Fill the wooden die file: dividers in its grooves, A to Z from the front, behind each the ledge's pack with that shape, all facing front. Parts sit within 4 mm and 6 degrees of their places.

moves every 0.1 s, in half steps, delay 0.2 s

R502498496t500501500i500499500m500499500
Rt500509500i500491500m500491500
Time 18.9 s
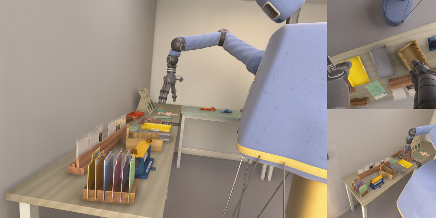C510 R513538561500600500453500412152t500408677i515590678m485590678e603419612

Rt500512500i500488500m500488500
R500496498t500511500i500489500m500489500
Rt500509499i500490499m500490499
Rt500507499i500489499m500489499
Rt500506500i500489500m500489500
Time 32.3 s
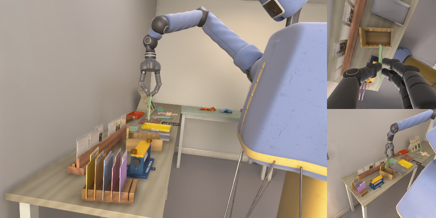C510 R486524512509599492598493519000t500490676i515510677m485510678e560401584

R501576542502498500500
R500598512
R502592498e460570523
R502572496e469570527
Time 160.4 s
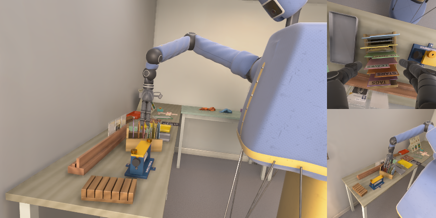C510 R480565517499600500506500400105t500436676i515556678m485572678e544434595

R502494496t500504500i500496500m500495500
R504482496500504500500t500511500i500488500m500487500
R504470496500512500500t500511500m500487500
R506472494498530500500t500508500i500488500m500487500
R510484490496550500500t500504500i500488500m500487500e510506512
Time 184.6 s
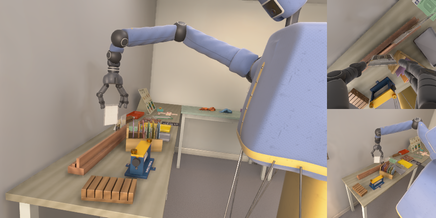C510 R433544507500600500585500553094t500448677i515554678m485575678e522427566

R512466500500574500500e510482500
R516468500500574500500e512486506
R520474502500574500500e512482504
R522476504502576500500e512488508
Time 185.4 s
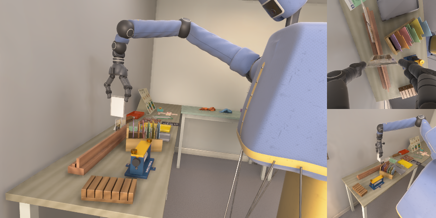C510 R440533509500600500584500446094t500448677i515554678m485575678e530419569

R542498507500574500500e524490522
R546502507500570500500e525496528
R548508509500562498500e521514538
R544510511500550498500
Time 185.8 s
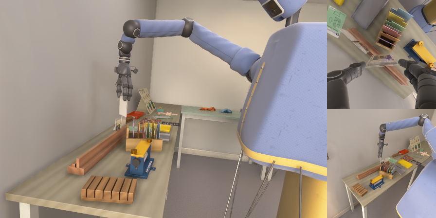C510 R449532511500600500543500410094t500448677i515554678m485575678e535417575

R538512509500538500500
R528510503500524500500
R518506502500512498500
R510502498500506498500
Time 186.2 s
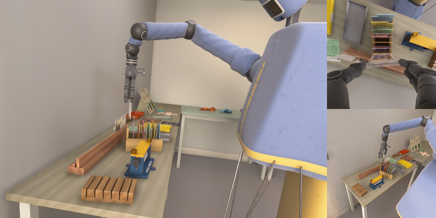C510 R458535514500600500508500400094t500448677i515554678m485575678e539421582

hold
hold
hold
R502502498
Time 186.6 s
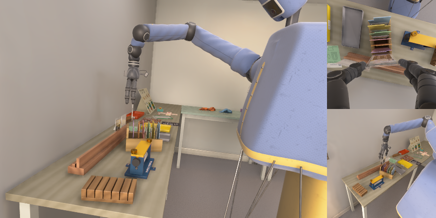C510 R459536514501600500506500400094t500448677i515554678m485575678e539421582

R502510498500500502500
R502526498
R502544498500500502500
R500568496500500502500e484538508
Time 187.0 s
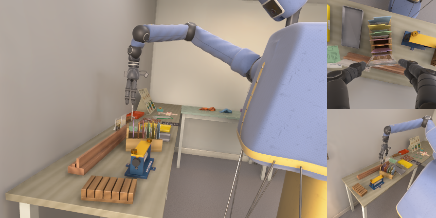C510 R459538514500600500506500400094t500448677i515554678m485575678e539423583

R502582496500500502500e480546508
R502582496e478550508
R502576498500500502500e480548508
R502556498
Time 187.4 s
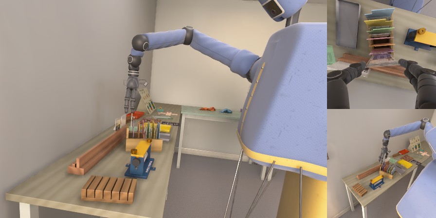C510 R459553514499600500506500400094t500448677i515554678m485575678e534432584

R504532498
R502514496
hold
hold
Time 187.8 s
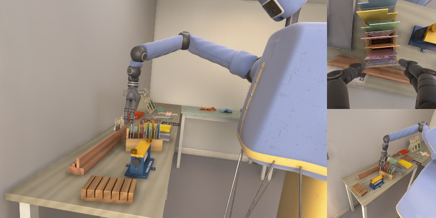C510 R459565514499600500506500400094t500448677i515554678m485575678e532437585

R502496498
hold
hold
R502500498
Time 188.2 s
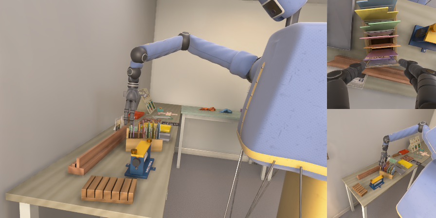C510 R459565514498600500506500400094t500448677i515554678m485575678e532437585

R502504498
R500512496
R500518496
R502526498
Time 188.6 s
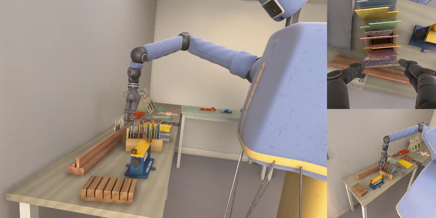C510 R459566514498600500506500400094t500448677i515554678m485575678e532438585

R502530498
R502528498
R502522498e492514498
R502514498
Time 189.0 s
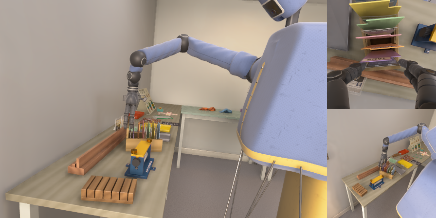C510 R459572514498600500506500400094t500448677i515554678m485575678e530442585

R502506498
R502504498
hold
hold
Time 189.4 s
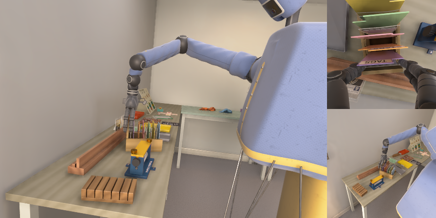C510 R459575514498600500506500400094t500448677i515554678m485575678e529443585

hold
R502500498t500500499i500500501m500501500
R502502498i500500501
Ri500499500
R500500496m500501500
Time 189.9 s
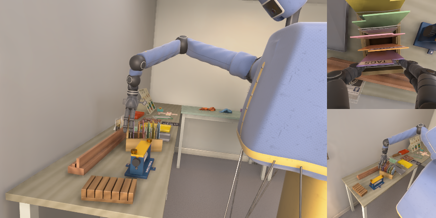C510 R459576514498600500506500400095t500448676i515556679m485575678e529443585

Rt500500501i500499499
R502498498
hold
Rm500501500
Rt500498500
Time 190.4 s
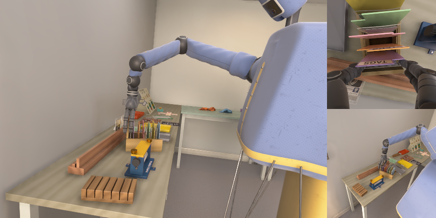C510 R459576514498600500506500400096t500447677i515555678m485576678e529444585

hold
Rt500498500m500501500
Rt500498500
Rt500498500m500501500
Rt500498500m500501500
Rt500498500
Rt500498500
Rt500498500
Rt500498500
Rt500498500
